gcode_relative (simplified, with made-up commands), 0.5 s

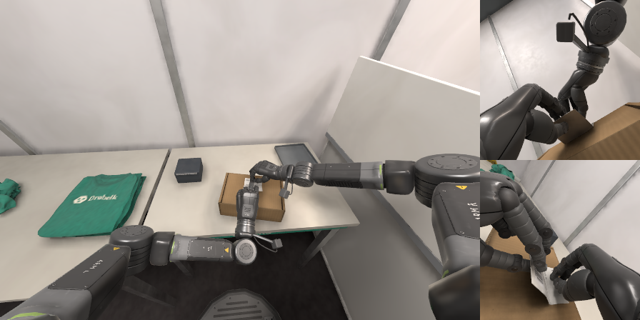R 526 -104 108, 26 34 -90, 55 72 43, 0, tips 15 46 122, 25 51 125, 6 51 124, -10 43 56, -22 42 51. L 458 -90 136, 91 -19 -38, -37 8 -92, 0, tips 15 -38 124, 24 -52 126, 6 -53 125, -10 -42 56, -22 -42 51. Base. Camera 79 -9 645, 73 -6 -68, -8 -100 0

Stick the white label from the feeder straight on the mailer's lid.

T1 M100 (middle) -0.8 1.1 0.2
T2 G91 G1 X0.0 Y0.0 Z0.0 A0.0 B0.0 C0.0 S26.1
T2 M100 (thumb) 1.0 13.9 0.0
T2 M100 (index) -0.1 -9.8 -0.1
T2 M100 (middle) 0.0 -10.3 0.9
T2 M100 (ring) 0.8 2.5 7.2
T2 M100 (little) 0.3 1.8 3.5
